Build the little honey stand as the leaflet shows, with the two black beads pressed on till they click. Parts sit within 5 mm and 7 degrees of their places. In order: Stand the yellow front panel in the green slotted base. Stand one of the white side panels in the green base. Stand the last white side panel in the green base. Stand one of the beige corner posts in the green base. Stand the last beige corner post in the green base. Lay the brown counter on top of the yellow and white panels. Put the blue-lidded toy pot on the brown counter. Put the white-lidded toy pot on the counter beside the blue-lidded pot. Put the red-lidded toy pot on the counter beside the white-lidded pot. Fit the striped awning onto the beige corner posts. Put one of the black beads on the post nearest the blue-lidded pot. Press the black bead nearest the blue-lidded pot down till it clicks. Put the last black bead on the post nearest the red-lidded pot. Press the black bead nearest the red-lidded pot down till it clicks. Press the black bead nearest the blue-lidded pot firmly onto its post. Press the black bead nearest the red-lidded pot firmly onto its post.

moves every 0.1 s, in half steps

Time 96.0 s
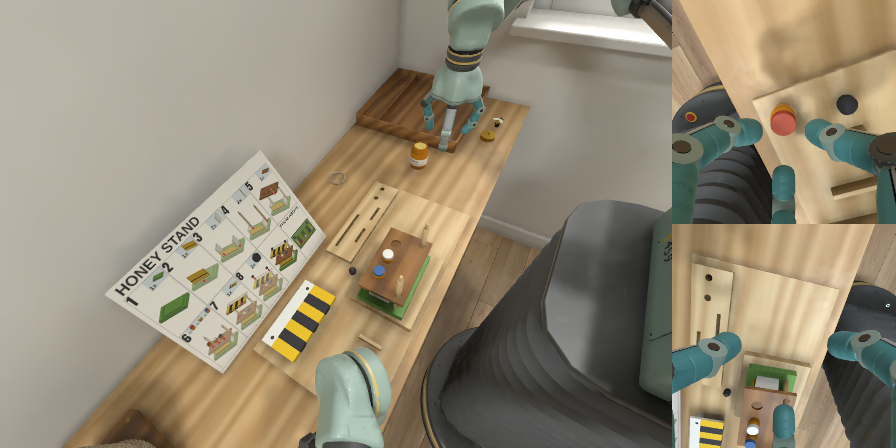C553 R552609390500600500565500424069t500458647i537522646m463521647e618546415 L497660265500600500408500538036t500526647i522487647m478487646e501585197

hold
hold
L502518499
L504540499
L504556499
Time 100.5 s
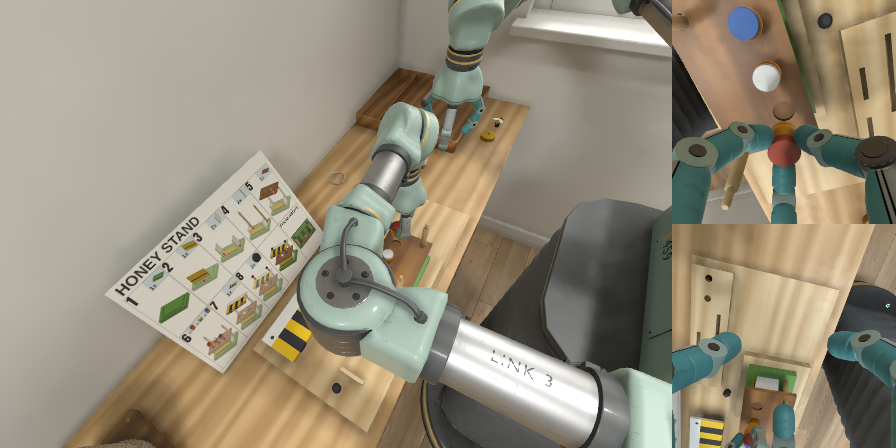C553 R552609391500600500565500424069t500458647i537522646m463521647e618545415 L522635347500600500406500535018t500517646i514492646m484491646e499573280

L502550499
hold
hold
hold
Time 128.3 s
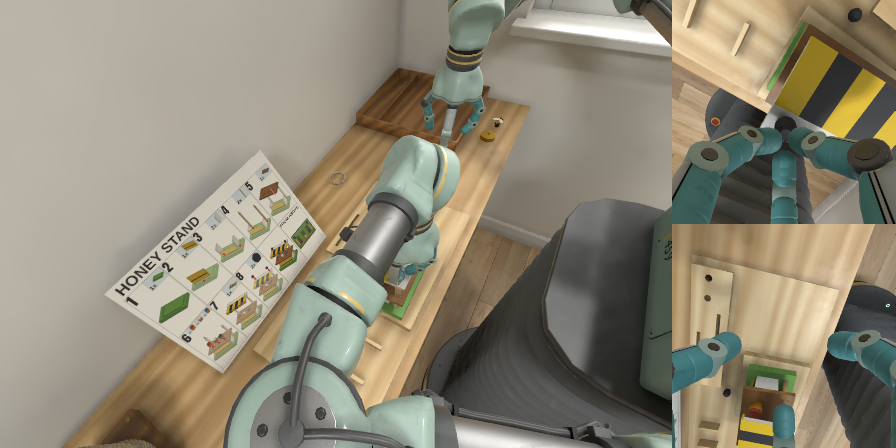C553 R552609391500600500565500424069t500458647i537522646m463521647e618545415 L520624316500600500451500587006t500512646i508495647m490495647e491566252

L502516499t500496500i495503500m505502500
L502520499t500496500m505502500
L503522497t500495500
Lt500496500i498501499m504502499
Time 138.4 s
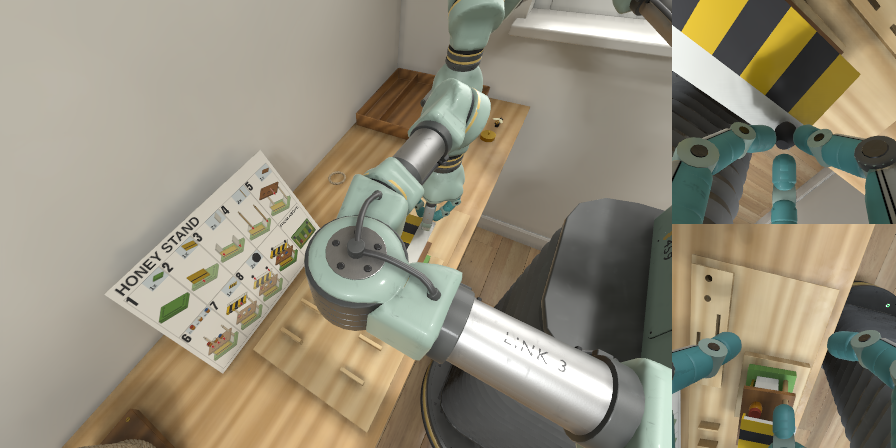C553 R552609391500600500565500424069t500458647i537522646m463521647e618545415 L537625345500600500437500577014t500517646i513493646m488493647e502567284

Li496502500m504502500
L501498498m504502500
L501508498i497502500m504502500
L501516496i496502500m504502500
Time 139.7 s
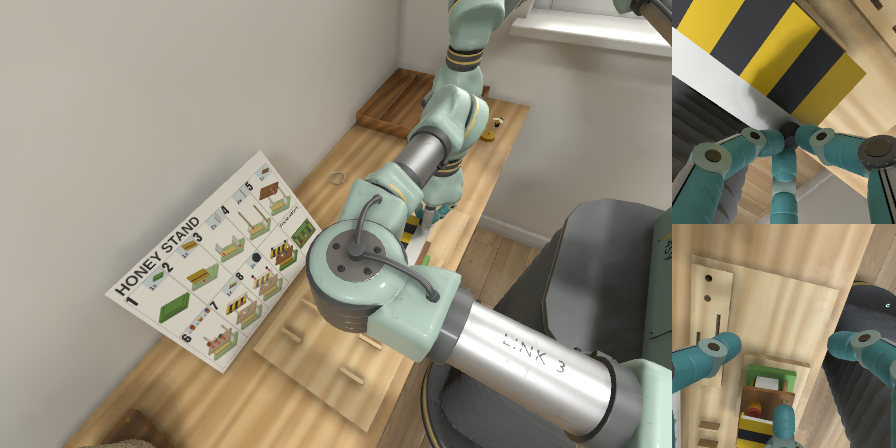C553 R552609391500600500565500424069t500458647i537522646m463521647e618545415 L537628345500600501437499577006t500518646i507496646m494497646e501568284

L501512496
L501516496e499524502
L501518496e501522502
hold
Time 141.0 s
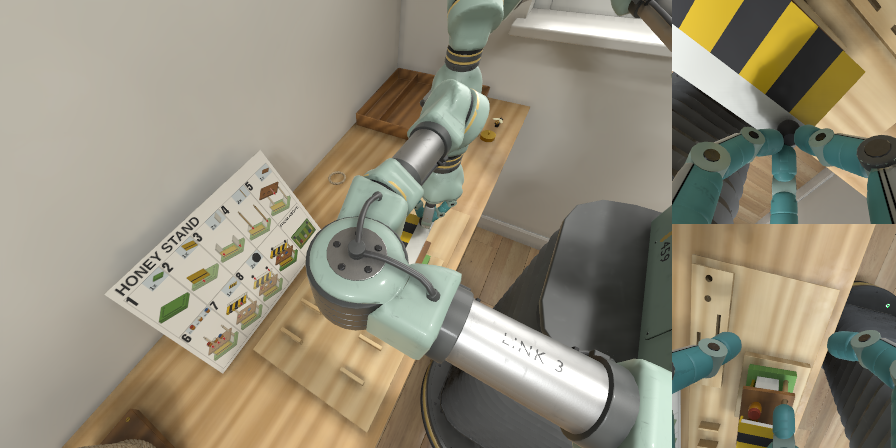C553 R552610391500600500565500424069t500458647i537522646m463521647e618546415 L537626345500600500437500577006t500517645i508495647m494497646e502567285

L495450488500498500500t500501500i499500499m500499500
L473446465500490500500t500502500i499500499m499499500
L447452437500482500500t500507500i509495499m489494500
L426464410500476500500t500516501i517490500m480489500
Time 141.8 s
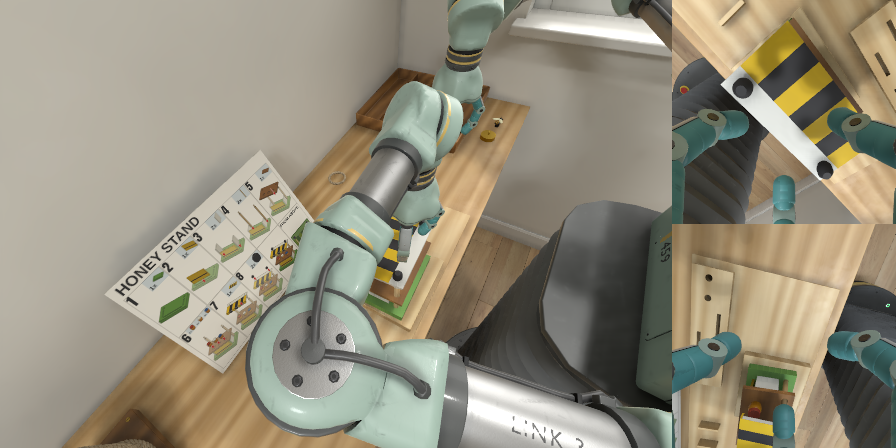C553 R552609391500600500565500424069t500458647i537522646m463521647e618546415 L520615326500600500423500564066t500545647i534481647m466480647e493561261

L408482386500468500500
L408484386500468500500
L406484386500468500500
L406484386498468499500
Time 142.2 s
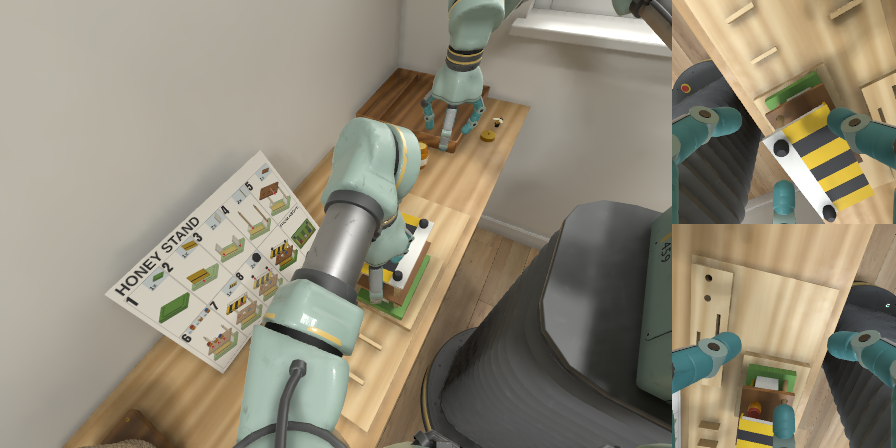C553 R552609391500600500565500424069t500458647i537522646m463521647e618546415 L505613309500600501413500549069t500543647i537479647m463479647e490560239

L406482386498468499500
L409482389498470499500
L415484397499472502500
L431486414499476502500
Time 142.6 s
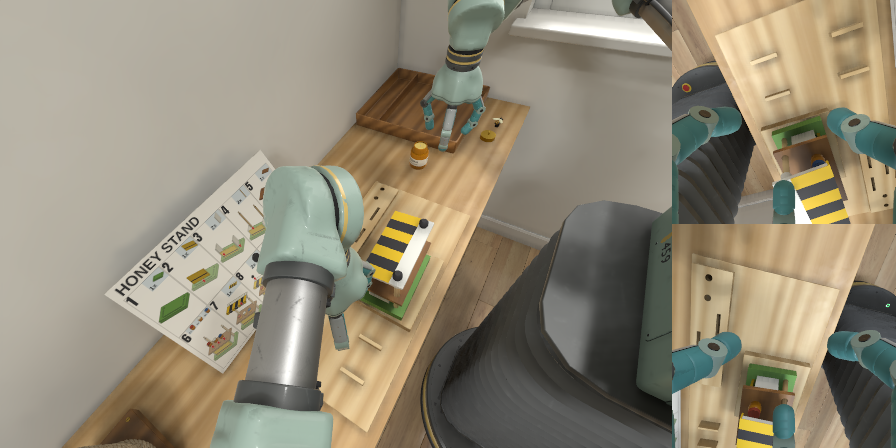C553 R552609390500600500565500424069t500458647i537522646m463521647e618546415 L490610291501600500406501534069t500543647i537479647m463479647e492559221

L448490435499482502500
L468492460
hold
hold
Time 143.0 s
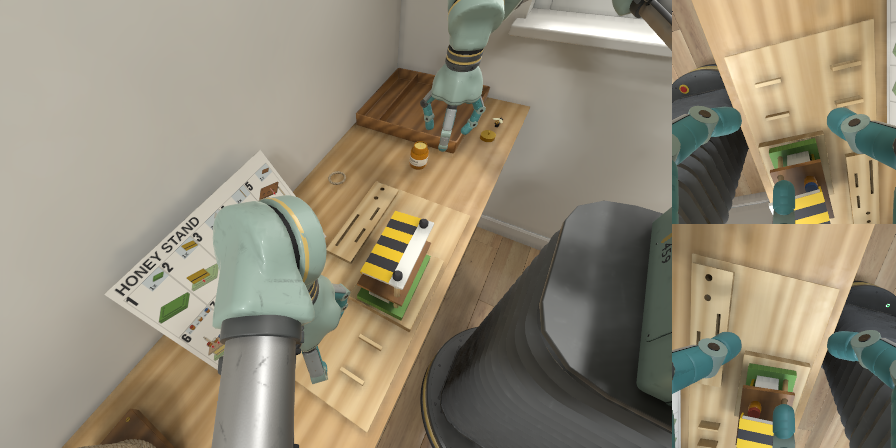C553 R552609390500600500565500424069t500458647i537522646m463521647e618546415 L483609283500600500404500527069t500543647i537479647m463479647e494559214

L501496498500498500500
hold
hold
hold
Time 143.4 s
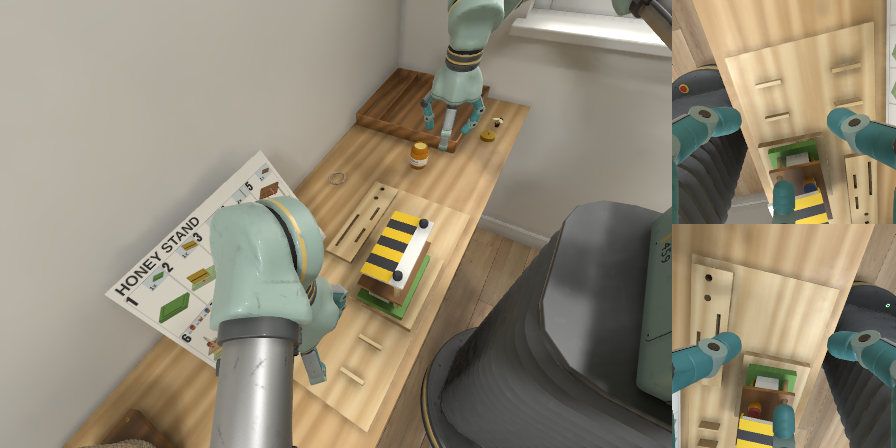C553 R552609390500600500565500424069t500458647i537522646m463521647e618546415 L483609283500600500404500526069t500543647i537479647m463479647e494559214

hold
L504498499
L504498501
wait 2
L517502513t500491500i492504500m507504500
L532506528t500488500i489506500m511506500
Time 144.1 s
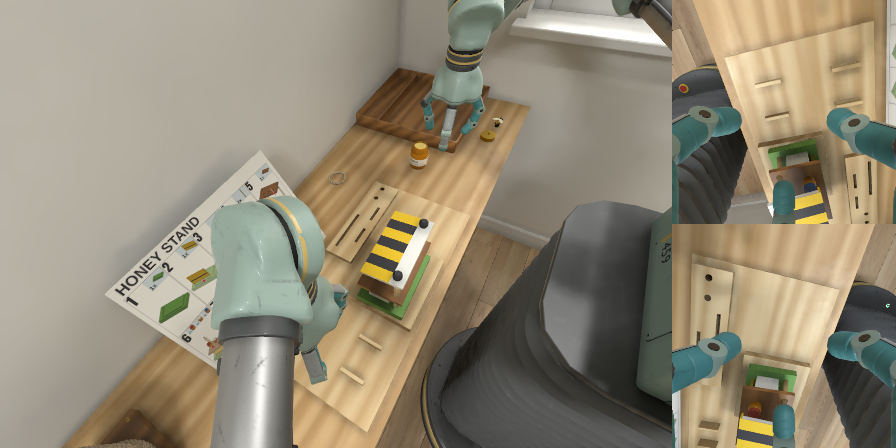C553 R552609390500600500565500424069t500458647i537522646m463521647e618546415 L483609283500600500403500526067t500541647i536479647m464479647e494559214

L555512549t500488500i489506500m511506500
L572516567t500489500i490506500m510506500
L585520581t500495499i494503498m505503498
L593522589t500497500i497502500m503502500
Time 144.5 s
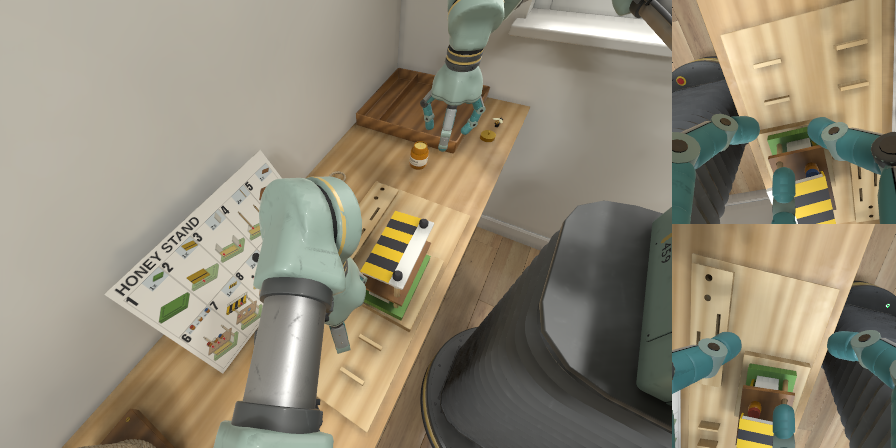C553 R552609390500600500565500424069t500458647i537522646m463521647e618546415 L493612292500600500404500526039t500527647i524486647m476486647e492560222

L596524592t500496499i495503499m505503499
L598524593t500491497i490506496m510506496
L596524588t500498499i498501499m502501499e495530619
L589522582t500502501i502499501m498499501
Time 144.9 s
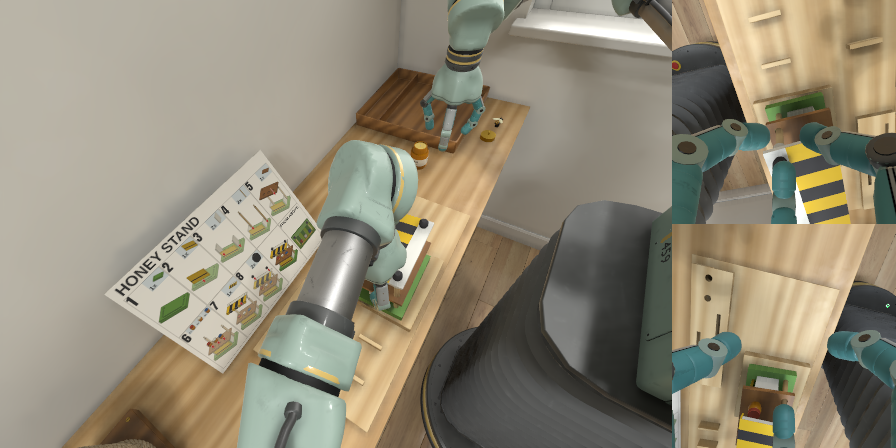C553 R552609391500600500565500424069t500458647i537522646m463521647e618546415 L507616307500600500404500526024t500521645i517490644m483490644e490563239

L574518567t500504502
L557512550
L535506529
L519502514
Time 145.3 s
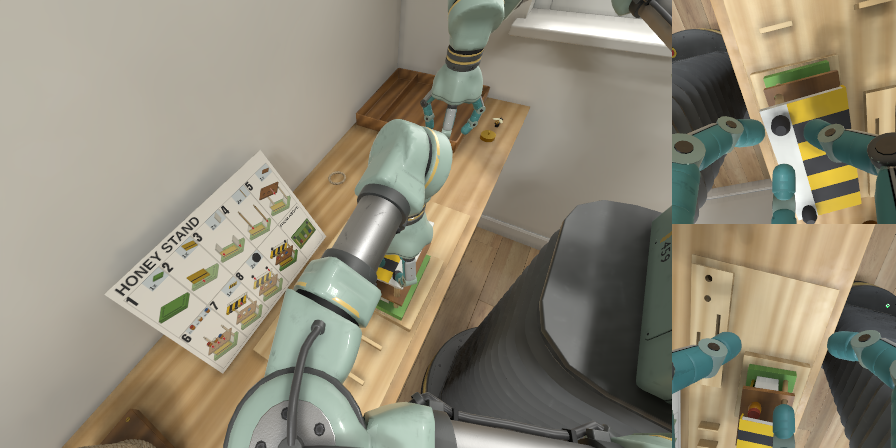C553 R552609391500600500565500424069t500458647i537522646m463521647e618546415 L517619316500600500404500526033t500525647i521488647m479488646e491566251

hold
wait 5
L501498496
hold
hold
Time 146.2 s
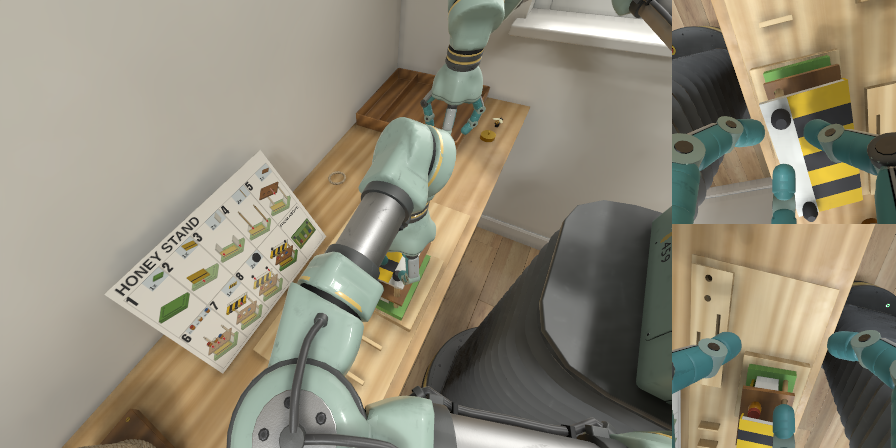C553 R552609391500600500565500424069t500458647i537522646m463521647e618546415 L518619317500600500404500526033t500525647i521488647m479488646e491567252

L501510496
L504524495
L504538495
L504546495
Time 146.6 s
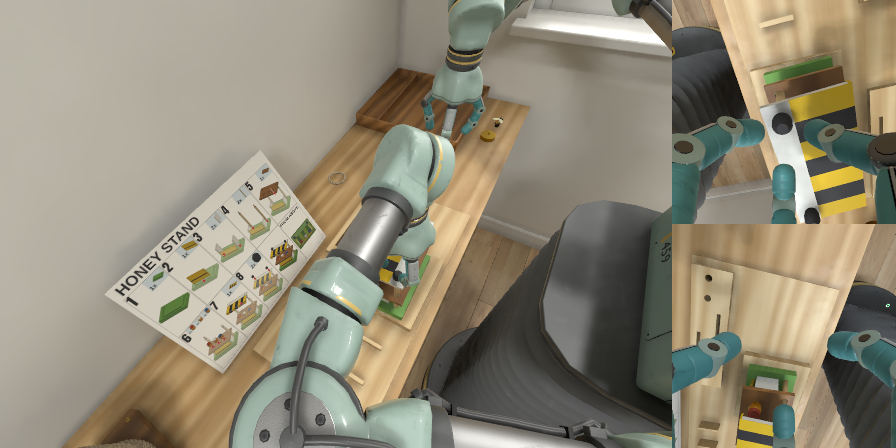C553 R552609391500600500565500424069t500458647i537522646m463521647e618546415 L518622316500600500404500526033t500525647i521488647m479488646e490569252

L501544496
L501538496
L501526498
hold
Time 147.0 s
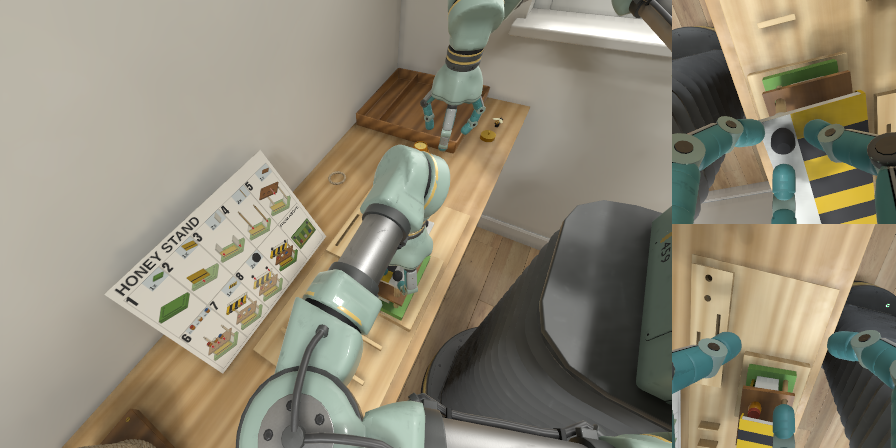C553 R552609391500600500565500424069t500458647i537522646m463521647e618546415 L518628316500600500404500526033t500525647i521488647m479488646e490573252

hold
Lt500496500i496502500m503502500
Lt500495500m504502500
Lt500495500i496502500
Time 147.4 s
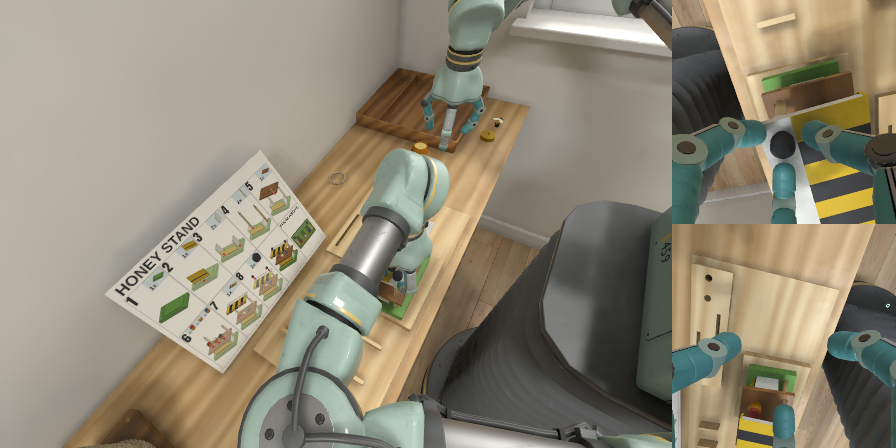C553 R552609391500600500565500424069t500458647i537522646m463521647e618546415 L518629316500600500404500526028t500522647i519489647m480489646e490574252

Lt500495500i495503500m504502500
Lt500495500m504502500
Lt500495500i496503500m504502500
Lt500495500i495503500m504502500
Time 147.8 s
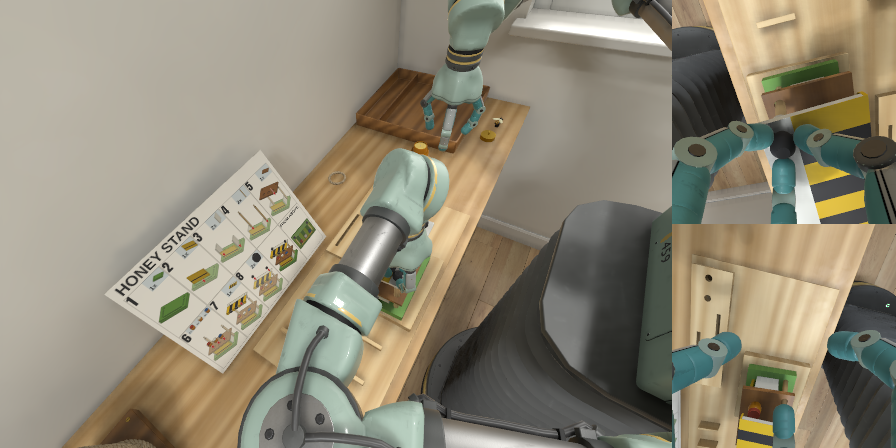C553 R552609391500600500565500424069t500458647i537522646m463521647e618546415 L518629316500600500404500526018t500516647i515492647m485491647e490574252

Lt500495500i495503500m504503500
Lt500498499i497501498m502502499
Lt500496497i493504495m507504496
Lt500492495i489506493m511506493
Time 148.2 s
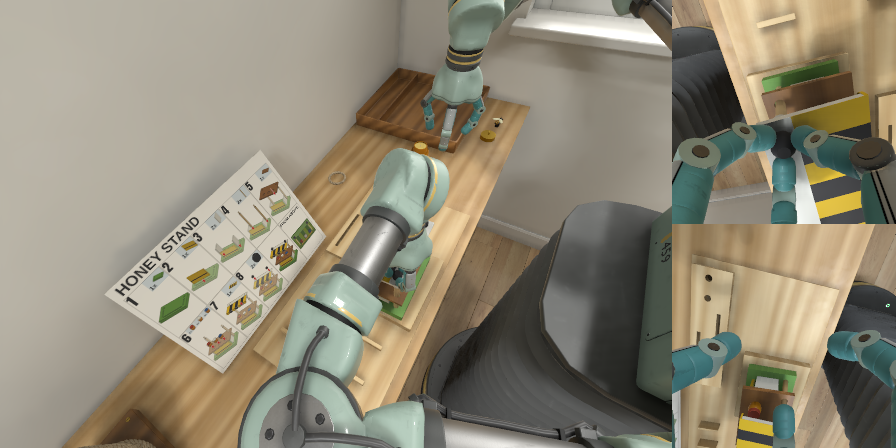C553 R552609391500600500565500424069t500458647i537522646m463521647e618546415 L518629316500600500404500526014t500515646i513493646m486492647e490574252

hold
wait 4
L503498497
L507498496
L512498495
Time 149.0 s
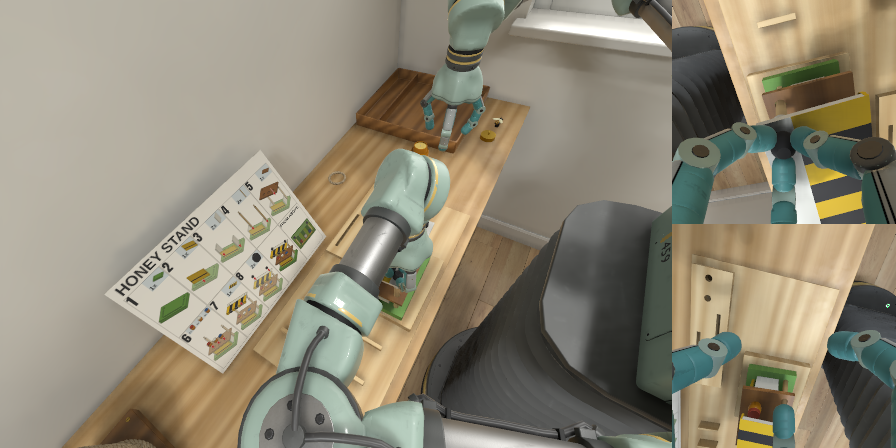C553 R552609391500600500565500424069t500458647i537522646m463521647e618546415 L518629316500600500404500526014t500514646i513493646m487492646e490574252

L516496494
L516496494
L512496493
L507498496
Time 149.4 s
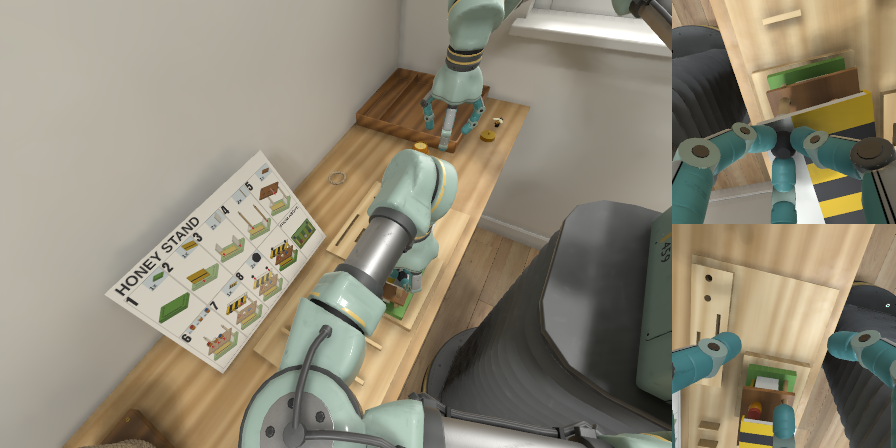C553 R552609391500600500565500424069t500458647i537522646m463521647e618546415 L521629316500600500404500526014t500514646i513493646m487492646e490574252

hold
hold
hold
L500498500
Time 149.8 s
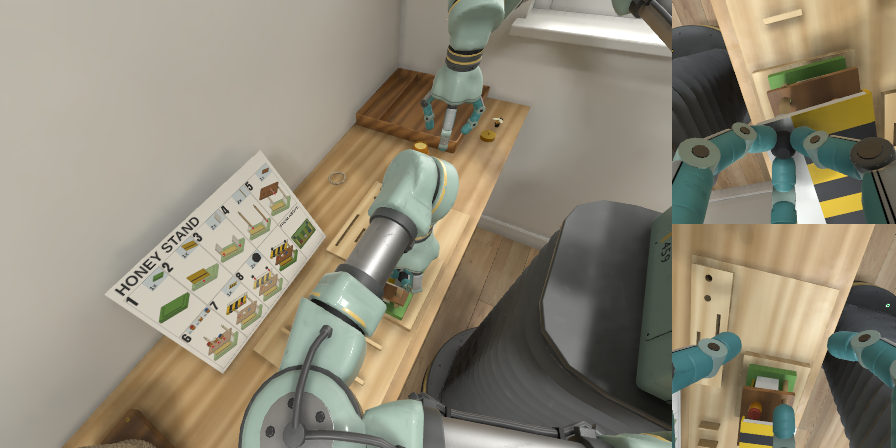C553 R552609391500600500565500424069t500458647i537522646m463521647e618546415 L521629316500600500404500526014t500514646i513493646m487492646e490574252

L498496499t500494497i492505496m507504496
Lt500498499i497502499m502502499
L498494499t500501500i501500500m499500500
Lt500502500i502499500m498499500
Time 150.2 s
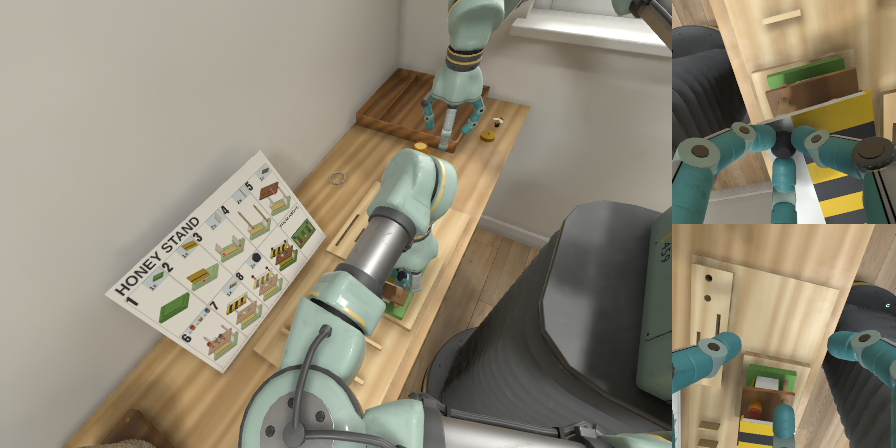C553 R552609391500600500565500424069t500458647i537522646m463521647e618546415 L520629316500600500404500526016t500515646i514492647m485492646e490574252

L501494498t500503500i503498500m498498500
Lt500504500i504498500m497498500
Lt500512500i510494500m490494500
Lt500515500i512493500m488493500
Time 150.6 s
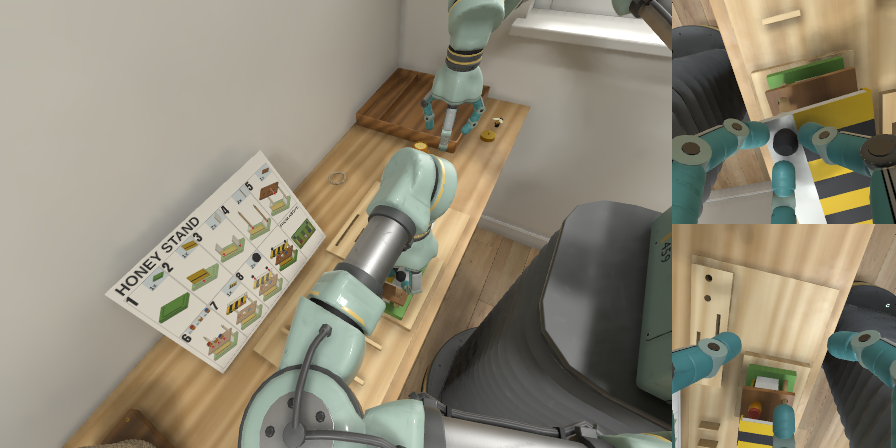C553 R552609391500600500565500424069t500458647i537522646m463521647e618546415 L520629316500600500404500526030t500523646i520489647m480488646e490574252

hold
hold
Li503498500
R500498494t500504500i497498500m504498500 L501494498
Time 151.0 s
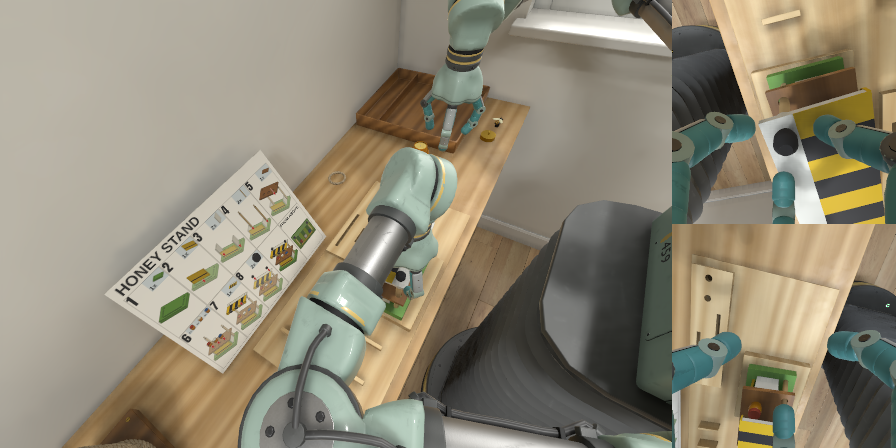C553 R552609391500600500565500424069t500458647i537521646m463521647e618546415 L520629316500600500404500526049t500532646i528484647m472484646e490574252

R495500480t500512500i490494500m511494500 L499476496
R488506461t500512500i490494500 L494454492t500505500i504497500m496498500
R478512433t500512500i490494500m511494500 L470442468t500511500i509495500m491495500
R470516410t500505500i491495500m505497500 L439442443
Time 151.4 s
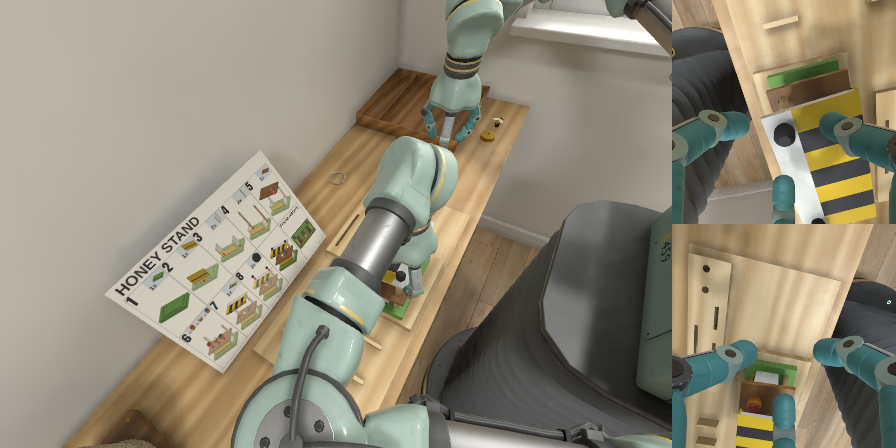C553 R550611385500600500565500424044t500471647i527515647m475515647e615546414 L518623314500600500404500526061t500539646i533481647m467481646e490570251

R461520389t500505500i496498500m505497500 L414448417
R458522378t500503500i496498500 L398454404
R456524371t500504499i497498499m505497498 L394458399
R456524371t500501500i498499500m501499500 L392458398
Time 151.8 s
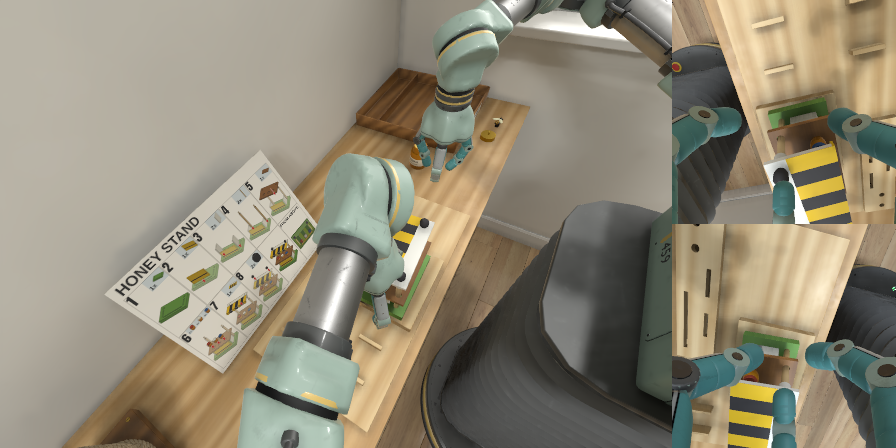C553 R543615367500600501565500424034t500475646i522513646m479512646e601547409 L502616300500600500404500526070t500543646i537479647m463479646e490564233

R458522378 L395460401
R464520388 L402462407
R470516408 L418468422
R479512429 L438474441
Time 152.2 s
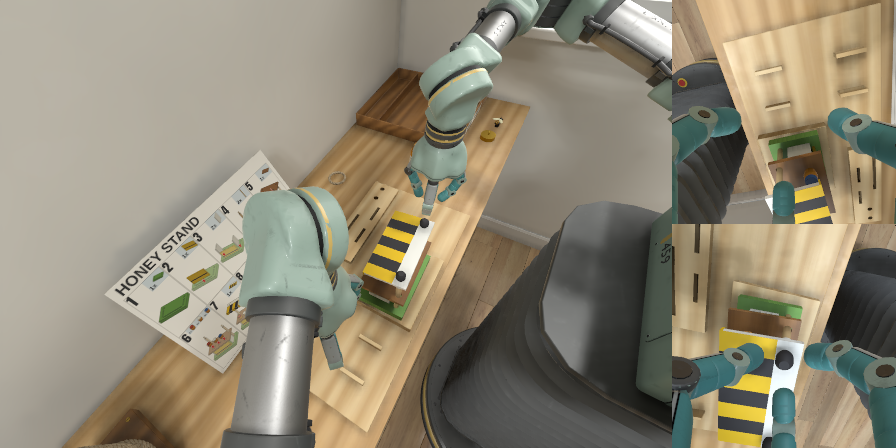C553 R537618350500600501565500424034t500475647i522513646m478512647e586549401 L487611286501600501404500526070t500543646i537479647m463478646e493560218

R487508457 L464482465
L484490483
L497494495
hold
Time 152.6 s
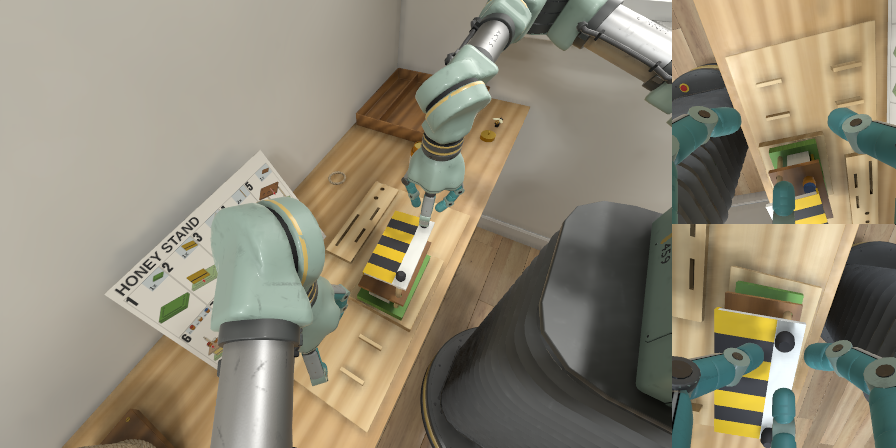C553 R535619346500600500565500424034t500475647i522513646m478512647e582550397 L484609283500600500404500526070t500543646i537479647m463478646e494559214

hold
hold
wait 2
R505498504 L503496503
L505496504
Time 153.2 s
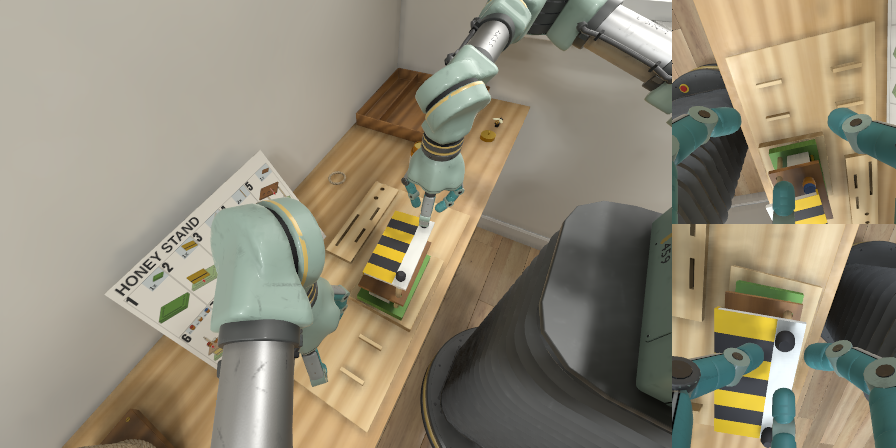C553 R535619346500600500565500424034t500475647i522513646m478512647e582550397 L483609283500600500404500526070t500543646i537479647m463478646e494559214

hold
hold
R504498501
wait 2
R504510501
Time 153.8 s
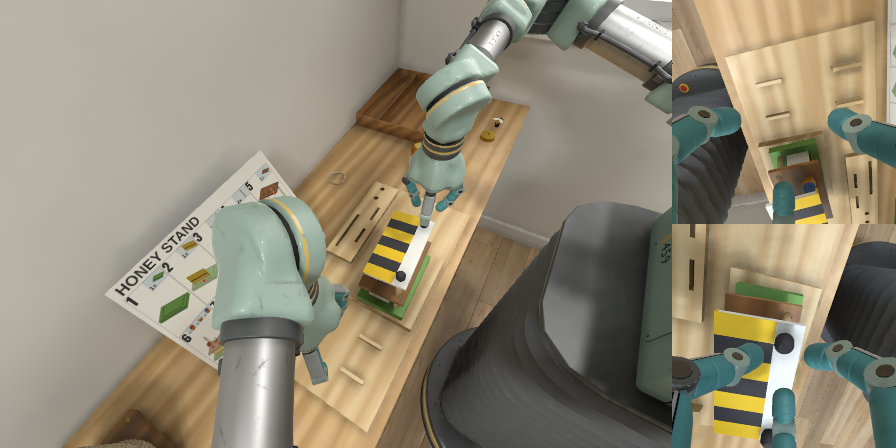C553 R535619346500600500565500424034t500475647i522513646m478512647e582550398 L484609283500600500404500526070t500543646i537479647m463478646e494559214

R504524501
R506538502
R504546501
R504544501
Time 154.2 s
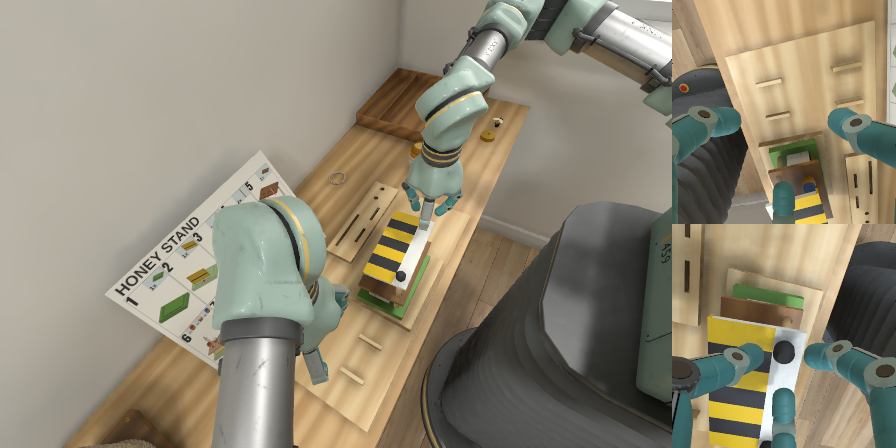C553 R536624346500600500565500424034t500475647i522513646m478512647e581554398 L484609283500600500404500526070t500543646i537479647m463478646e494559214

R504540499
R504526499
hold
hold
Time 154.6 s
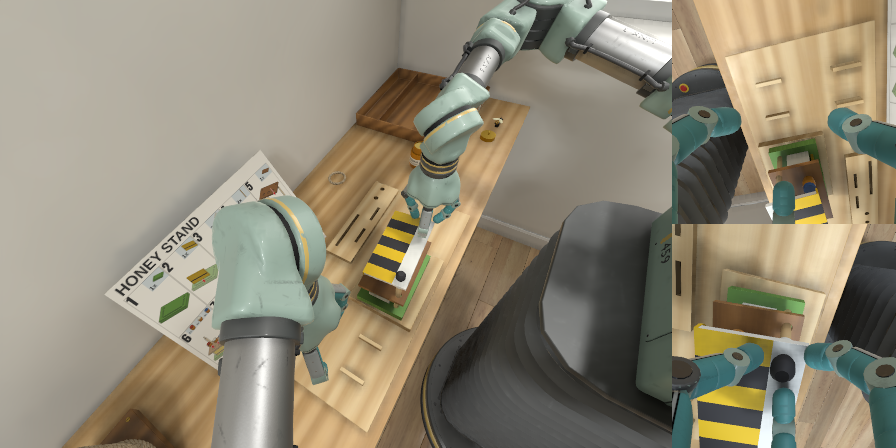C553 R536629346500600500565500424034t500475647i522513646m478512647e581557399 L484609283500600500404500526070t500543646i537479647m463478646e494559214

Rt500504500i497498500m504498500
Rt500505500i496498500m505497500
Rt500505500i496498500
Rt500505500i496498500m505497500
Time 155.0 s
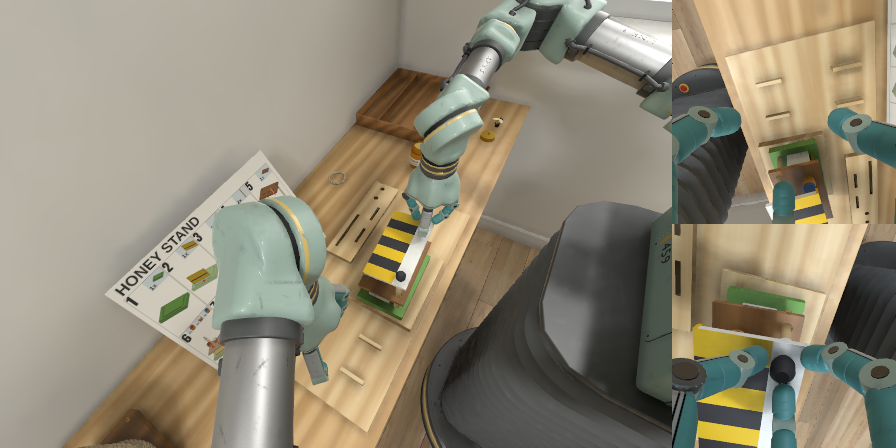C553 R536629346500600500565500424026t500479647i519511647m482510647e581557399 L484609283500600500404500526070t500543646i537479647m463478646e494559214

Rt500505500i496498500m505497500
Rt500505500i496497500m505497500
Rt500505500i496497500m505497500
Rt500505500i496497500m501500499
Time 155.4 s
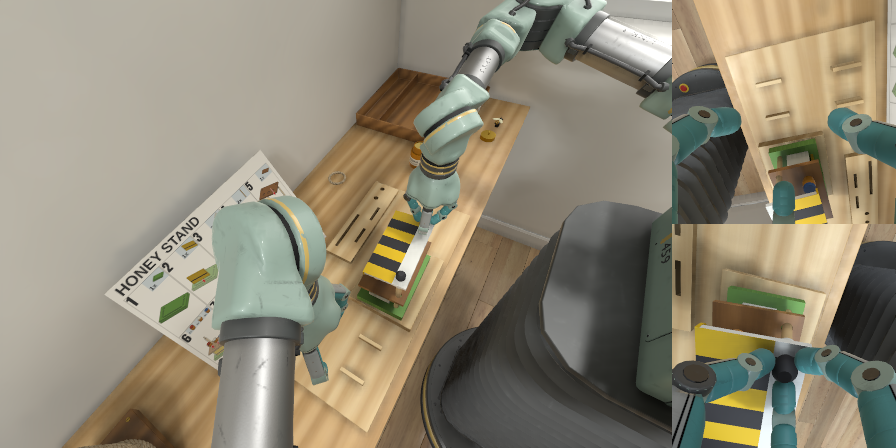C553 R536629346500600500565500424017t500484647i515509647m486508647e581557399 L484609283500600500404500526070t500543646i537479647m463478646e494559214

Rt500502499i498499499m504498498
Rt500505497i493496496m508495495
Rt500507496i490494494m512493494
Rt500506497i492495496m509494496
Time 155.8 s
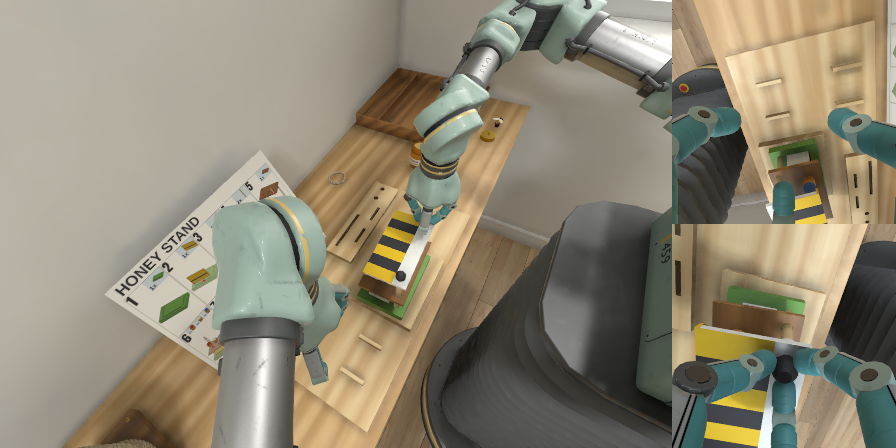C553 R536629346500600500565500424014t500485647i514508646m487507647e581557399 L484609283500600500404500526070t500543646i537479647m463478646e494559214

Ri493496496m508495496
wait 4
R507498498
R512498495
R517496492
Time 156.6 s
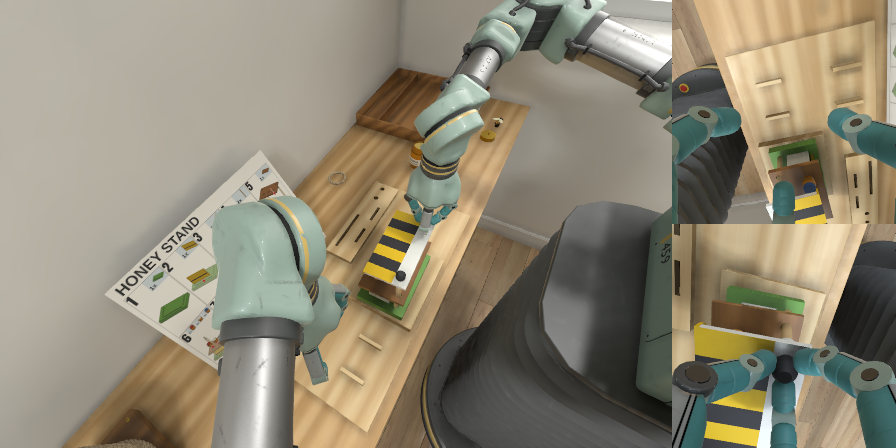C553 R536629346500600500565500424014t500485647i514508646m487507647e581557399 L484609283500600500404500526070t500543646i537479647m463478646e494559214

R517496492
R514496494
hold
hold
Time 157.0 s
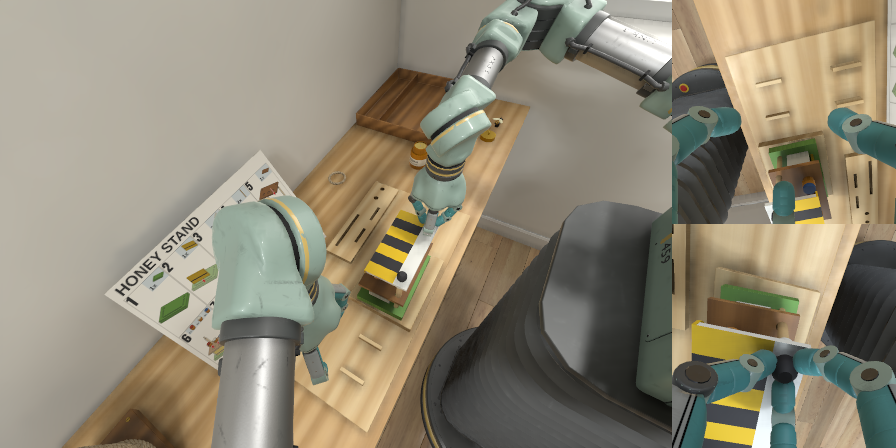C553 R538629345500600500565500424014t500485646i514508646m487507647e581557399 L484609283500600500404500526070t500543646i537479647m463478646e494559214

hold
hold
R501498502
R499498504t500504498i494497497m506497497
Rt500501499i498499499m502499499
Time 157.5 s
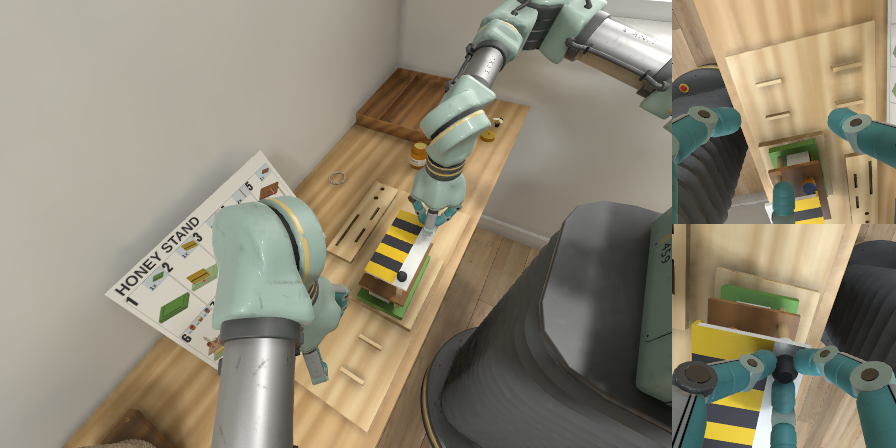C553 R538629345500600500565500424014t500485646i514508646m487507647e581557399 L484609283500600500404500526070t500543646i537479647m463478646e494559214

R499496502t500499500i501500500m499500500
R502494501t500498500i502501500m498501500
Rt500497500i503502500m497502500
Rt500496500i504502500m496502500
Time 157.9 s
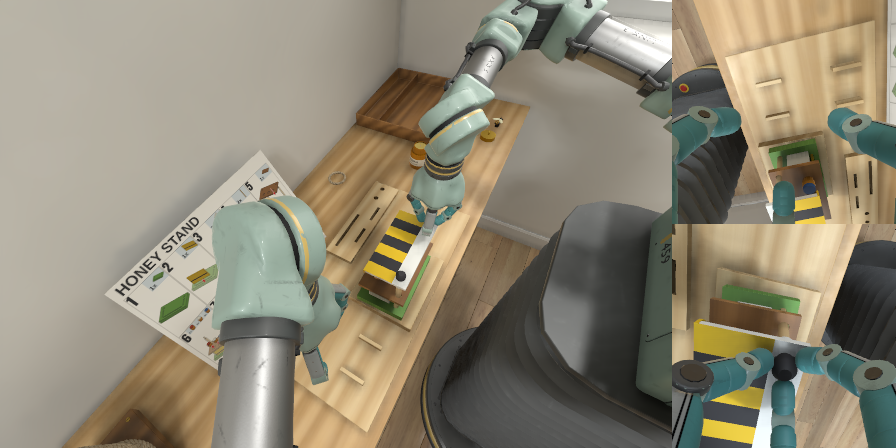C553 R537629345500600500565500424020t500482647i517509646m485508647e581557399 L484609283500600500404500526070t500543646i537479647m463478646e494559214

Rt500488500i510506500m489507500
R502496501t500486500i512507500m487508500
Rt500488500i509506500
hold
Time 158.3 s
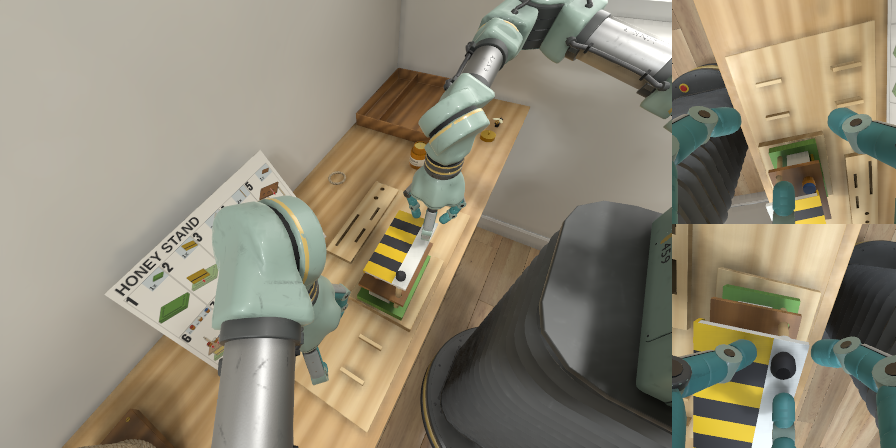C553 R537629345500600500565500424047t500468647i527516646m473515647e581557399 L484609283500600500404500526070t500543646i537479647m463478646e494559214

hold
R504476501
R507456510t500496500i504502500m497502500
R517442542t500490500i509505500m491505500
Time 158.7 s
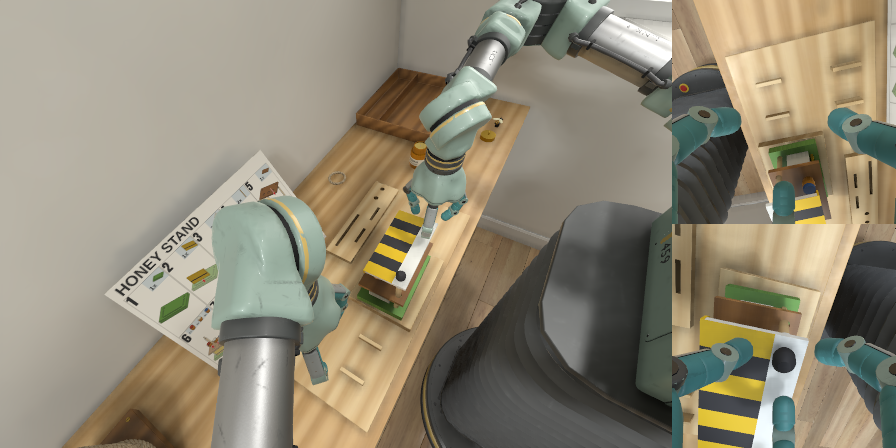C553 R537625346500600500565500424053t500465647i530517647m470517647e581555399 L484609283500600500404500526070t500543646i537479647m463478646e494559214

R528442577
R538448609
R544454629
R548458637
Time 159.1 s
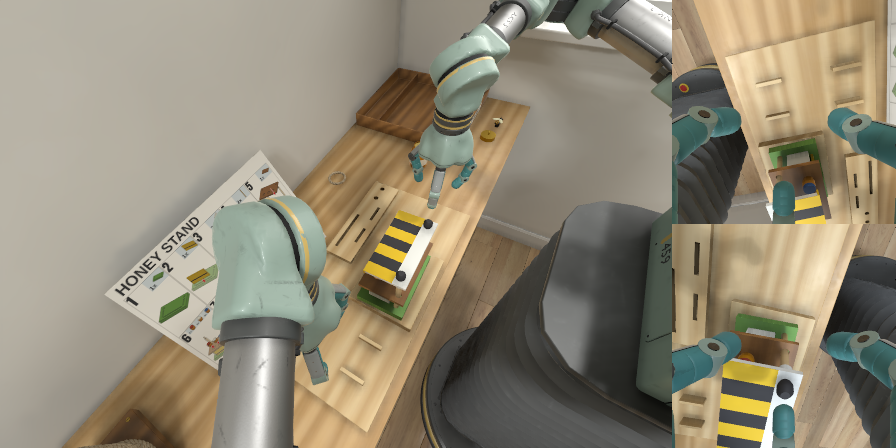C553 R543617362500600500565500424069t500457647i537521647m463521647e594550406 L484609283500600500404500526070t500543646i537479647m463478646e494559214

R548460639
R547460634e604478538
R543464627
R536468606
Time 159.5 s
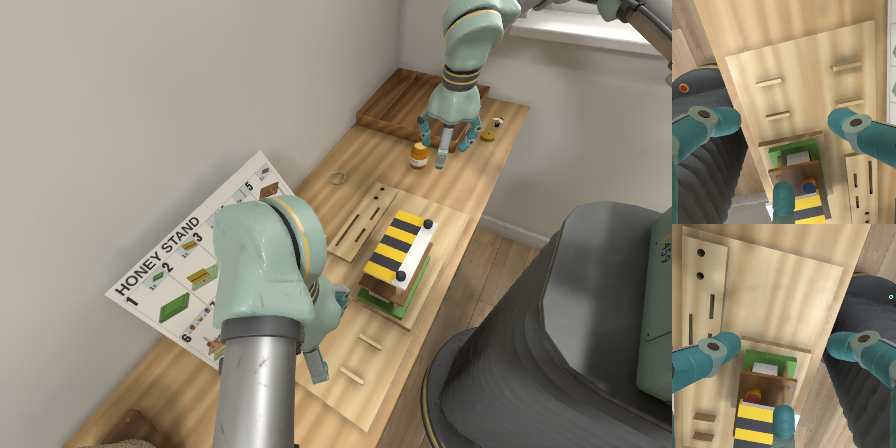C553 R549612382499600500565500424070t500457647i537522647m463521647e611547413 L484609283500600500404500526070t500543646i537479647m463478646e494559214

R529476581
R519484549
R510490524501500498500
hold
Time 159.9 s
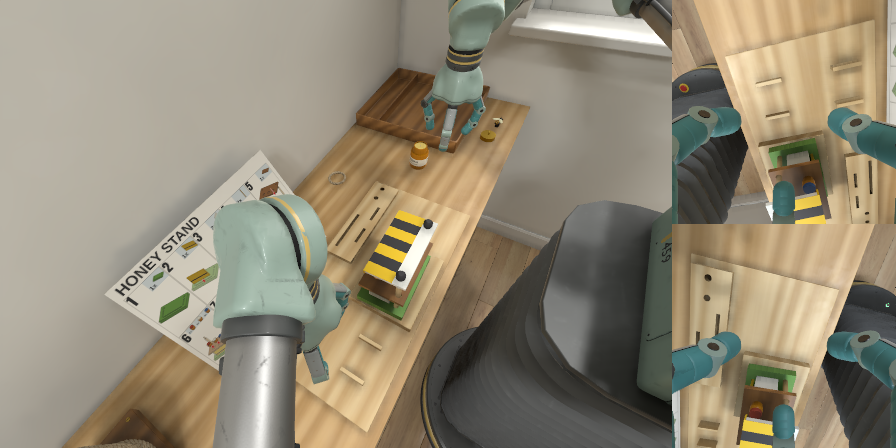C553 R552609391500600500565500424070t500457647i537522647m463521647e618546415 L484609283500600500404500526070t500543646i537479647m463478646e494559214

hold
hold
hold
hold
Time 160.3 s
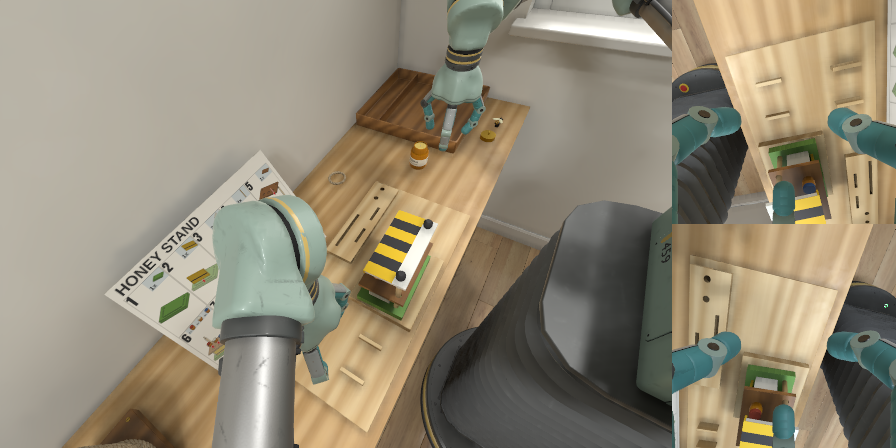C553 R552609391500600500565500424070t500457647i537522647m463521647e618546415 L484609283500600500404500526070t500543646i537479647m463478646e494559214

hold
hold
hold
hold
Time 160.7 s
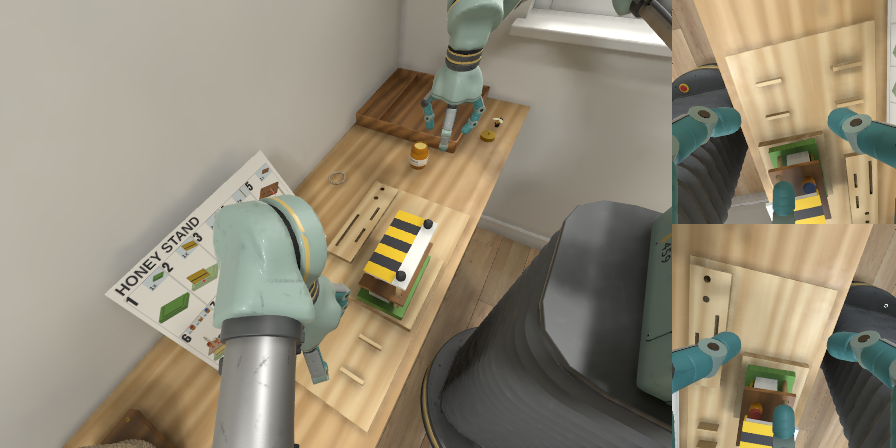C553 R552609391500600500565500424070t500457647i537522647m463521647e618546415 L484609283500600500404500526070t500543646i537479647m463478646e494559214

done
